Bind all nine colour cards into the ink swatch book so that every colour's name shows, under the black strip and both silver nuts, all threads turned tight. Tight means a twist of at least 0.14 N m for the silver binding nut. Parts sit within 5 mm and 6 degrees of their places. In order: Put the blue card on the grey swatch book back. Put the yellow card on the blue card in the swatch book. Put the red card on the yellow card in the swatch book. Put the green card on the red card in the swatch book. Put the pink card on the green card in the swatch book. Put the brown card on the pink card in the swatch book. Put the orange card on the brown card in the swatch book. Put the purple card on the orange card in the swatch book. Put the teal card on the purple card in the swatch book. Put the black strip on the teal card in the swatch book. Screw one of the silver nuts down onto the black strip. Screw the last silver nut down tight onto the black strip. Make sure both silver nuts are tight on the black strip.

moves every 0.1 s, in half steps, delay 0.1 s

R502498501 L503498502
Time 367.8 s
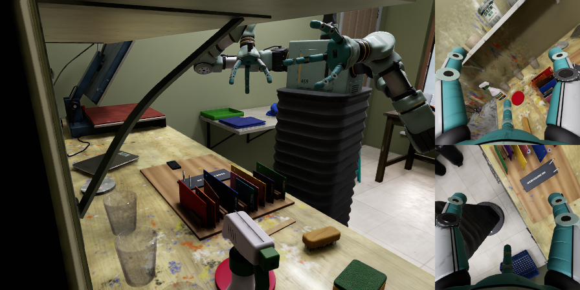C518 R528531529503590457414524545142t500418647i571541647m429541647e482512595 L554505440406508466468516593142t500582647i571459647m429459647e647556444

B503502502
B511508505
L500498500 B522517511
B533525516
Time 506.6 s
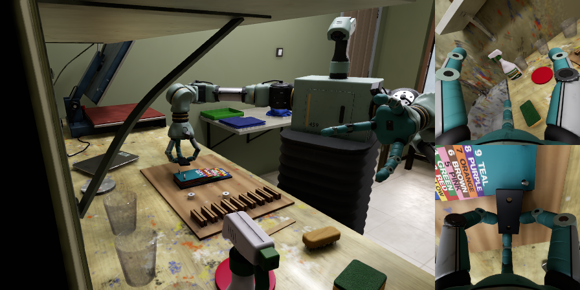C518 R465596492500600491401501513036t500474633i525515632m479511632e475544569 L566540383412509454455516588142t500582647i571459647m429459647e658592400

R535480429514484501500
R522490454512488501500
R512496477507492500500
R505496489
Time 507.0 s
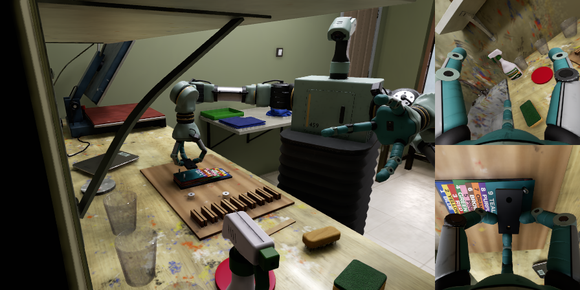C518 R470593480500600499400500506036t500474633i525515632m479511631e472541552 L567540383412509454455516588142t500582647i571459647m429459647e658592400

R504498498
Ri492493496m506499498
hold
hold
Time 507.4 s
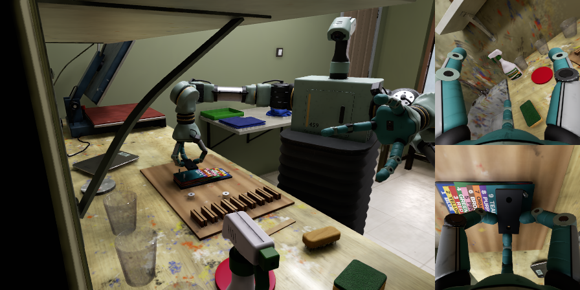C518 R471593479500600500400500505036t500474633i526515632m480512632e472541550 L567540383412508454455516588142t500582647i571459647m429459647e658592400

hold
hold
R500498503
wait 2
Rt500507496i492493496m504499499
hold
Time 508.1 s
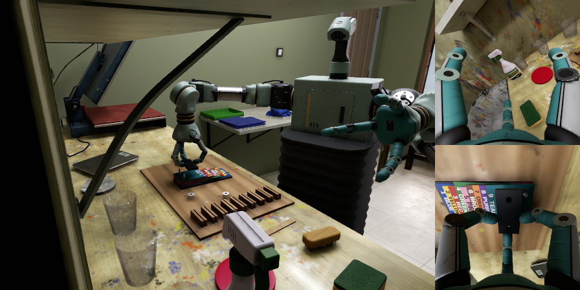C518 R470594480500600500400500505036t500474633i526515632m480512632e472541550 L567540383412509454455516588142t500582647i571459647m429459647e658592400

hold
R486500495501500498500
R474504488501500496500
R465512484499498494500
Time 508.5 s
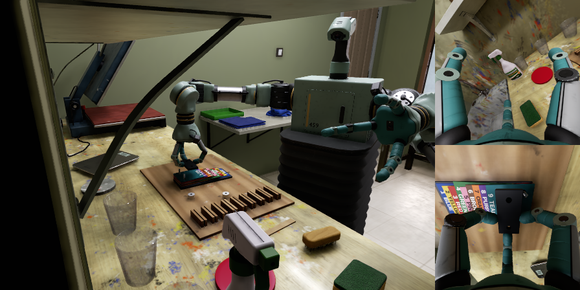C518 R470594480500600500400500505037t500474633i526515632m480512632e472541550 L567540383412509454455516588142t500582647i571459647m429459647e658592400

R466518485
R475516489
hold
R498502499
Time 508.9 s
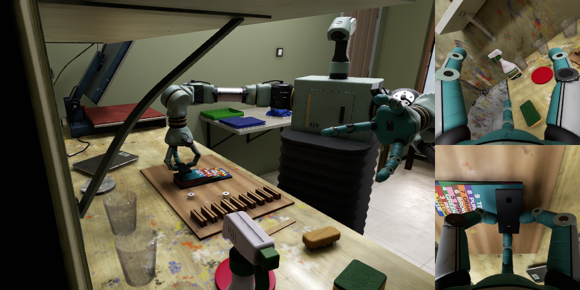C518 R465596477503600500400503504037t500474633i526515632m480512632e472542547 L566540383412509454455516588142t500582647i571459647m429459647e658592400

hold
hold
hold
hold
